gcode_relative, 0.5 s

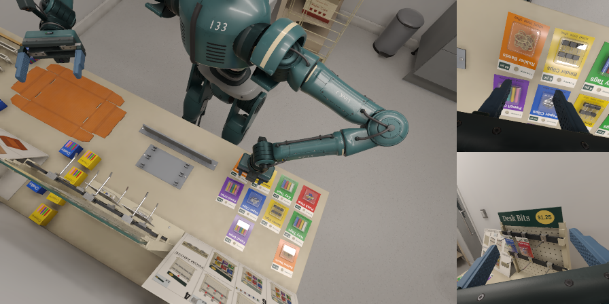R 483 -149 411, 65 76 1, 76 -65 1, 110. L 247 346 73, 1 0 -100, -24 97 -1, 66. Base. Camera 542 391 878, -36 -19 -91, -63 77 9

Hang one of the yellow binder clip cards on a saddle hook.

T2 G91 G1 X-66.7 Y35.2 Z-18.0 A-2.8 B12.2 C-0.4 S65.5
